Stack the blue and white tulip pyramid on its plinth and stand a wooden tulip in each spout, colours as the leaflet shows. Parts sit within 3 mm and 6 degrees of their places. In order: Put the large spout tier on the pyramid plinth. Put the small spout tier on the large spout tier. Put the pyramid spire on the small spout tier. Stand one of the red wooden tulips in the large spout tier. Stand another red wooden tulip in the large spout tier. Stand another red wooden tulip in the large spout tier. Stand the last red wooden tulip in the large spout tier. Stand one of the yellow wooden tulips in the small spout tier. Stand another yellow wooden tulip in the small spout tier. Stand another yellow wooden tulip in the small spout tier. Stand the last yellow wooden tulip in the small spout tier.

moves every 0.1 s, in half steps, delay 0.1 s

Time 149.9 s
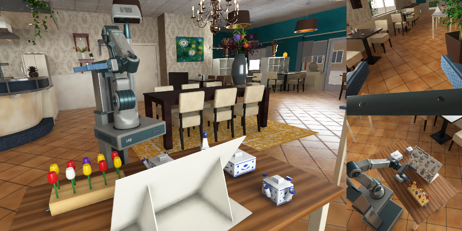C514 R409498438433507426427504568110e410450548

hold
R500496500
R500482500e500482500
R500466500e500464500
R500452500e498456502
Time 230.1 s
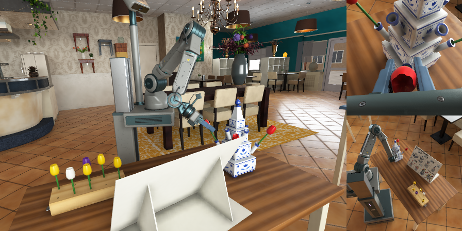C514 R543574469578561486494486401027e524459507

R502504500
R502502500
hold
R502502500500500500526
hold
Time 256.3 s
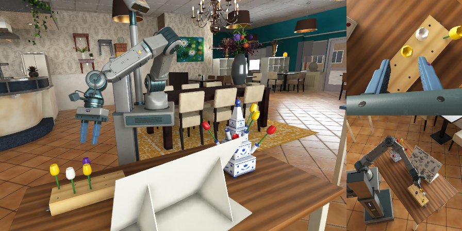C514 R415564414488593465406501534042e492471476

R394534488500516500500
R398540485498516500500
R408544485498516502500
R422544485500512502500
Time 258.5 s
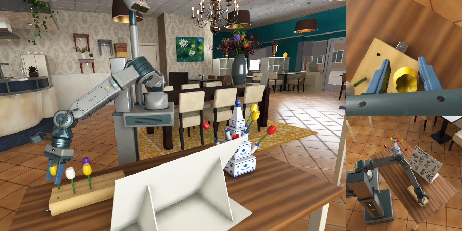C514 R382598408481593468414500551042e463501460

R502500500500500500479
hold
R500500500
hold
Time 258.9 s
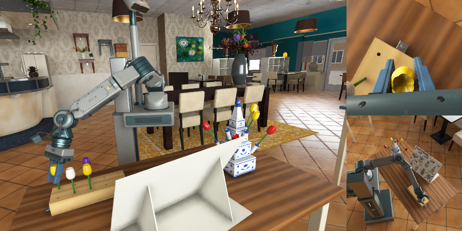C514 R383598408481593468414500551028e463501460

hold
R500500502500500500492
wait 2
R500500500
R500496500
R500482500
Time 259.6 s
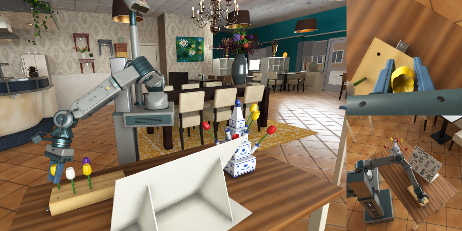C514 R383598408481593467414500551027e463501460

R500462500
R500438500e513472506
R502422502500498500500
R514410512502490500500
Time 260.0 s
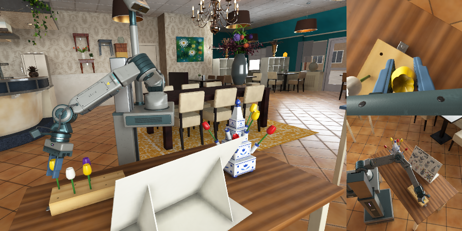C514 R383590408481593467414500550027e465497461

R531402525502482500500
R545404537500478500500
R558412545500474500500
R566420552502472500500
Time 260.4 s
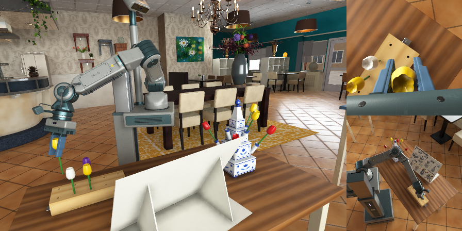C514 R388571412484593466409500541027e471482467

R568424555502470498500
R571428559502470498500
R575430560502468500500
R579434560502466500500
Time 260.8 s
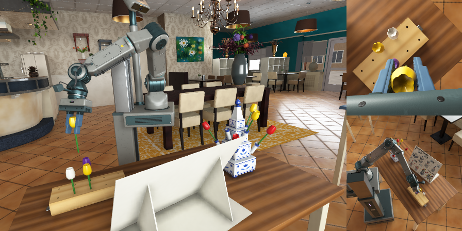C514 R402555424492593463402500521027e480463478

R581438559502464500500e540430578
R585444557502464500500e537436585
R592448553500462500500e534438592
R596454553500462498500
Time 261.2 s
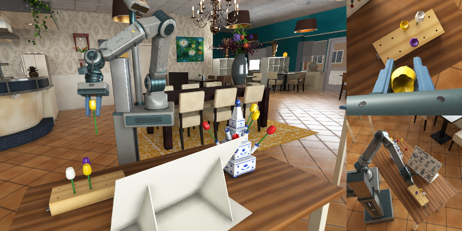C514 R419541436501593462400499495027e488448496

R600458550502462498500
R603462547502460500500
R605466545502460500500
R607472543502460500500e516472597
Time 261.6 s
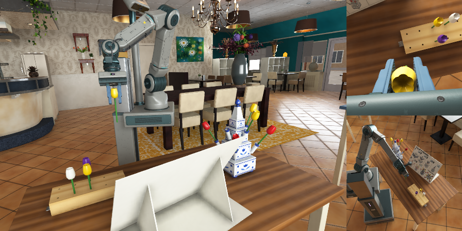C514 R440532447512593464405500468027e493436517

R608474538500460500500e525484585
R612478536500460500500
R614480535498460500500
R615484533496460503500
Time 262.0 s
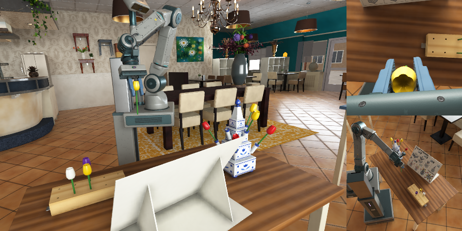C514 R462527456521593469418499442027e497432536

R617488533492460503500
R616490529490462504500
R614492527488462502500
R614492527486464502500
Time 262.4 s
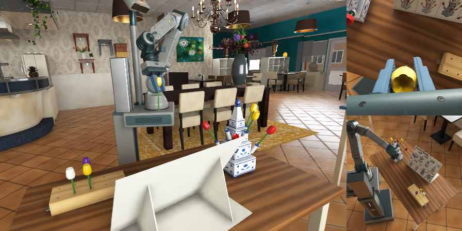C514 R486524463527592471438494422027e508434551

R616496527484464501500
R616498527484466501500e525520565
R614500525484468499500e518520560
R616504525484468499500e509516553
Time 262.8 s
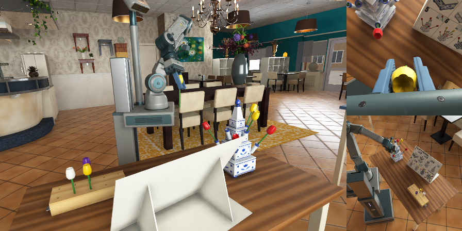C514 R510523469533589469460484410027e515439565

R616508527483468497500e501510544
R614512527483470495500
R612520526485472494500
R608534526489474496500e507504505
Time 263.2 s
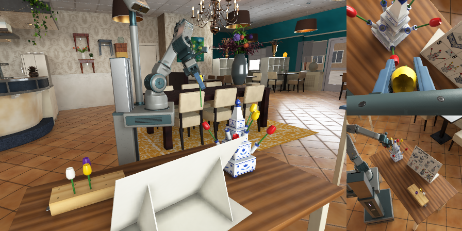C514 R534525475542585467480473406027e516441575

R601548523491476495500e519508491
R582564518493478497500e529512477
R562572516495480497500e538518471
R538558510498486498500
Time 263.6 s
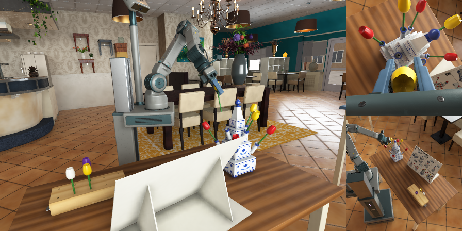C514 R555535480549581469497467406027e520443574

R521538506500492498500
R509518503
hold
hold
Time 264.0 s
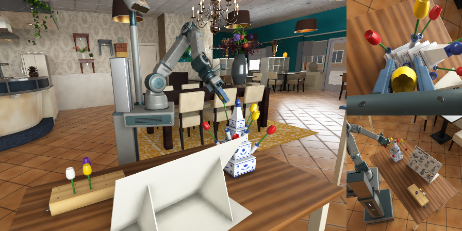C514 R561544482552580472503465406027e525447571

hold
R497512496
R497524492500498498500
R498534488
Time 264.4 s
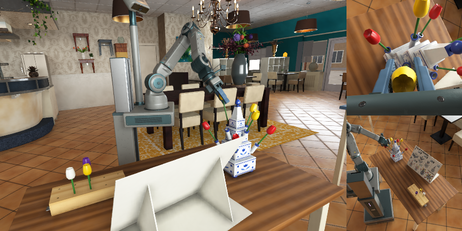C514 R560545481553580472503466406027e526447570

R502536487
R506540487502500500500
R508542485e543536478
R506538487
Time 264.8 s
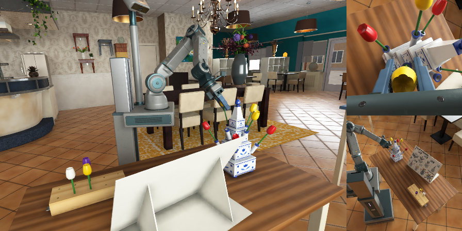C514 R561553478553580473503466406028e533452565

R505528491
R503514495
hold
hold
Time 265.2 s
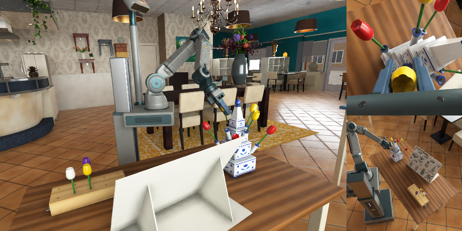C514 R562557477554580473503466406027e538457562

R502506500500500502526
hold
hold
R500500498
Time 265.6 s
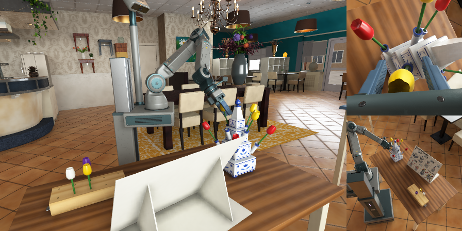C514 R562558477553580473503466406053e539457562

R490492502
R474486504
R448478503502506500500
R416472498502518502500
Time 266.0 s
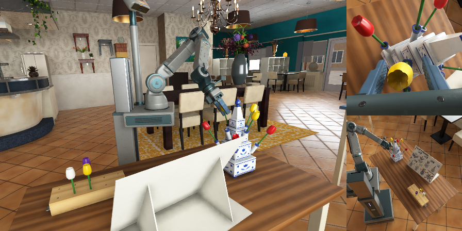C514 R559556477553580473503466406053e537456562

R394472488507528503488e461462497
R387482481511534504500
R390494472515536506500
R395500465517536505500
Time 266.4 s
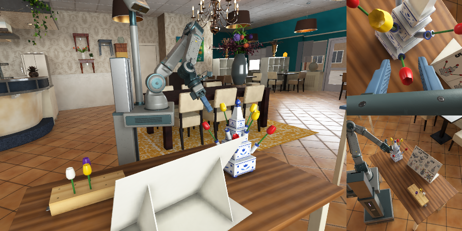C514 R537552474545583467484471405041e529448560

R401504464519534505500e495494446
R409506465519534503500e502504443
R415508466519536503500e504508439
R417510463518536501500e501508433
